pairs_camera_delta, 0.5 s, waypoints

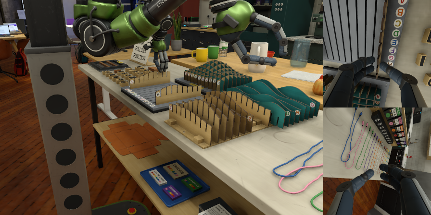R 245 -114 548, 75 66 -9, 53 -67 -51, 12, tips 0 -15 145, 12 14 147, -12 14 147. L -3 -193 1270, 11 97 24, -49 -15 86, 10, tips 0 14 145, 12 -13 146, -12 -13 146. Base. Camera 381, -1 -93 -36

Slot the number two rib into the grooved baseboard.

R: grip=+1 thumb thumb_x=+0 thumb_y=+0 thumb_z=+0 index index_x=+0 index_y=+1 index_z=+0 middle middle_x=+0 middle_y=+1 middle_z=+0 | L: position x=+51 y=-15 z=-100 rotation rx=-0.1 ry=+19.2 rz=+8.5 grip=+1 thumb thumb_x=+0 thumb_y=+1 thumb_z=+0 index index_x=+0 index_y=+0 index_z=+0 middle middle_x=+0 middle_y=-1 middle_z=+0 | base forward=+0 left=+0 turn_left=+0.0
